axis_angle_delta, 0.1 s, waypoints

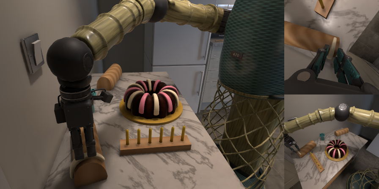R 956 141 120, 1 -1 -100, 16 99 -1, 26. Base. Camera 1012 528 462, -45 -77 -46, -87 49 2

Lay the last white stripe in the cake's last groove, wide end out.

position: 0.0 -0.1 -0.8; rotation: 0.07 -0.16 -0.98 0.8
base: 0.0 0.0 0.0
